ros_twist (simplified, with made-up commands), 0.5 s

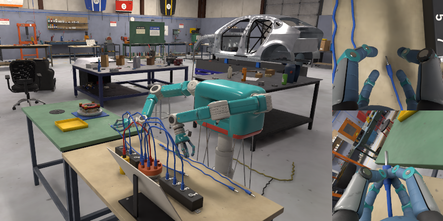R 535 -564 132, 75 -62 -20, -10 20 -98, 6, tips 0 -4 119, 6 0 119, 0 15 122, -16 0 122. L 426 92 127, 3 52 -85, 74 56 37, 47, tips 0 30 123, 30 0 123, 0 -31 123, -31 0 123. Base. Camera 1402 1172 803, -58 -76 -28, -80 60 2

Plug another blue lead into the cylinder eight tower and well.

right_twist: {linear: {x: -0.187, y: 0.014, z: 0.023}, angular: {x: 0.11, y: 0.09, z: -0.71}}
right_gripper: {position: 0.000}
right_thumb: {thumb_x: 0.000, thumb_y: 0.012, thumb_z: -0.013}
right_index: {index_x: -0.016, index_y: 0.000, index_z: -0.022}
right_middle: {middle_x: 0.002, middle_y: -0.017, middle_z: -0.021}
right_ring: {ring_x: 0.016, ring_y: 0.000, ring_z: -0.021}
left_twist: {linear: {x: 0.001, y: -0.065, z: -0.076}, angular: {x: 0.00, y: 0.00, z: 0.00}}
left_gripper: {position: 0.047}
left_thumb: {thumb_x: 0.000, thumb_y: 0.000, thumb_z: 0.000}
left_index: {index_x: 0.000, index_y: 0.000, index_z: 0.000}
left_middle: {middle_x: 0.000, middle_y: 0.000, middle_z: 0.000}
left_ring: {ring_x: 0.000, ring_y: 0.000, ring_z: 0.000}
cmd_vel: {linear: {x: 0.000, y: 0.000}, angular: {z: 0.000}}
